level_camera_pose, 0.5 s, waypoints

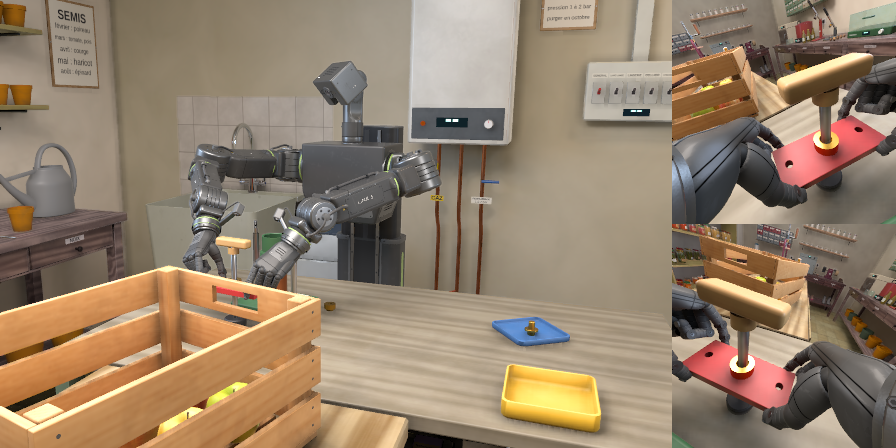R -260 373 1221, 38 90 -21, -48 0 -88, 33, tips 12 10 105, 13 73 107, 5 38 53, -9 35 47, -18 35 42. L -163 374 1167, -39 90 21, 48 0 88, 34, tips 12 -7 105, 12 -70 105, 5 -37 52, -9 -36 47, -18 -35 43. Base. Camera 1302, 0 20 98, 100 -1 0
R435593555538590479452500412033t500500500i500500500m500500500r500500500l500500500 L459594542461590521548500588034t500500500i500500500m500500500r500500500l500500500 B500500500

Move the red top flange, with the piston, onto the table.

R435608555538590479452500412018t503529493i502472496 L459608542461590521548500588019t501468493i505533492l501501501
